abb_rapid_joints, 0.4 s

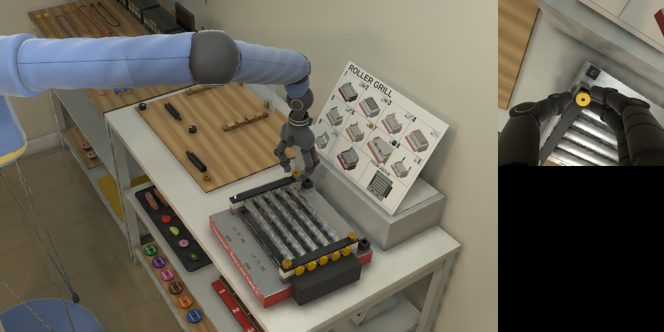R joints 105 50 -133 82 -59 14 -164, 824 -544 1020, 0 1 -100, 29 -96 -1, 28, tips 0 -26 176, 15 25 178, -15 25 178. Torso joints 905. Base. Camera -150 -1535 2160, 48 61 -63, 78 -62 0
MoveAbsJ [104.8,49.5,-133.5,81.9,-58.9,13.6,-164.3], vmax, fine, tool0;
g_MoveTo 28.5;
Set_thumb [0.0,-26.3,176.3];
Set_index [15.2,24.7,177.8];
Set_middle [-15.2,24.8,177.9];
Set_torso [904.7];
Set_base [0.0,0.0,0.0];

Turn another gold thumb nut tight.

MoveAbsJ [103.4,50.0,-130.9,82.5,-60.7,10.5,-163.7], vmax, fine, tool0;
g_MoveTo 19.5;
Set_thumb [0.0,-22.3,176.3];
Set_index [15.2,20.7,177.8];
Set_middle [-15.2,19.8,177.9];
Set_torso [908.0];
